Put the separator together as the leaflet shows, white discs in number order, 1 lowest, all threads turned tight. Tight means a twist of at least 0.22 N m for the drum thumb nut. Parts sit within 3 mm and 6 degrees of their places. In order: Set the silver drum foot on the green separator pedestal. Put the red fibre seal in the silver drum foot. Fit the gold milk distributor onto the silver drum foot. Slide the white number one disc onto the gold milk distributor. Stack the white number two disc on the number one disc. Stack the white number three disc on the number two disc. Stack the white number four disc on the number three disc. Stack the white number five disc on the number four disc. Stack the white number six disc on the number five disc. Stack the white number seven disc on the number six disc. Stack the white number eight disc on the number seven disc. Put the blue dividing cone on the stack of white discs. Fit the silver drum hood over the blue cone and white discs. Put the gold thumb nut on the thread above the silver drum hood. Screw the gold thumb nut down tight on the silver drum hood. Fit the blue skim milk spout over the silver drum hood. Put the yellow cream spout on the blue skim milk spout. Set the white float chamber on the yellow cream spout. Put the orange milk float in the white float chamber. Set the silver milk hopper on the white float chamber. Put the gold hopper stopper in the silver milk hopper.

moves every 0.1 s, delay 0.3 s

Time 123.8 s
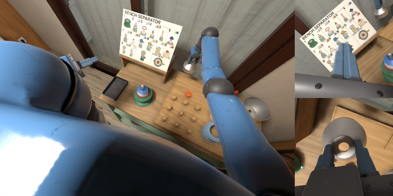C563 R576653395499598517600500505040e565595306 L443598349571521567539567437000e442649282

hold
hold
hold
R494497495
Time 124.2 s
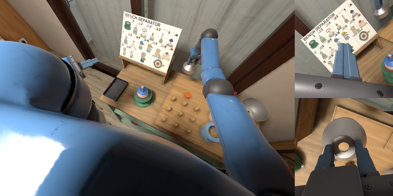C563 R576654395499598518600500505040e565594306 L443599349571521567540567437000e443648281

R486496489
R473495482500498500500
R462492476499497500500
R455492474499496500500
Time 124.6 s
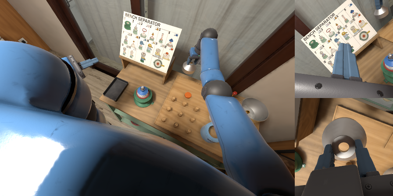C563 R574653394499598518600500505040e565596305 L443599349571521567539567437000e443648281

R452493475499496500500
R452494476499496500500
R452494477499495500500
R451495479499495500500
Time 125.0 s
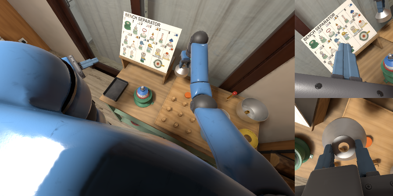C563 R558651384498599517600500509040e557611297 L443599349571521567539567437000e443648281

R450495480499495500500
R450495480499495500500
R450497481499496500500
R450498482500496501500
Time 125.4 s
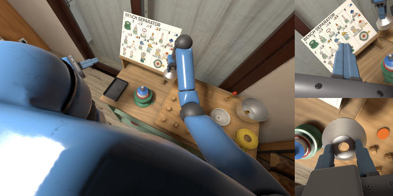C563 R536648374498599516599500516040e547618291 L443599349571521567539567437000e443648281

R449499482500495501500
R450503483499495500500
R452506484499495500500
R459511486500496501500
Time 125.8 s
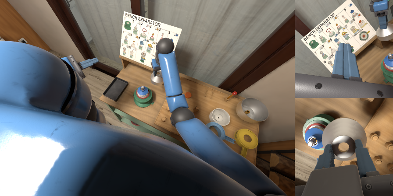C563 R515647366496599515597500523040e537621287 L443599349571521567540567437000e443648281

R469517489500497501500
R482523494
R491529497
R498532499500500500500
